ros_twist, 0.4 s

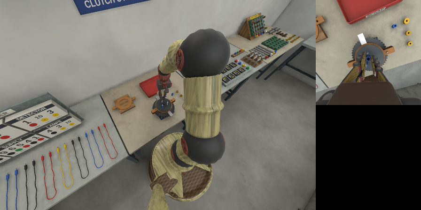R 447 -169 170, 0 1 -100, -33 -95 -1, 16. Camera 33 153 880, 44 -30 -85, -55 -83 0

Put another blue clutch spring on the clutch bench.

twist: {linear: {x: 0.002, y: -0.196, z: 0.016}, angular: {x: 0.01, y: 0.01, z: -0.26}}
gripper: {position: 0.012}
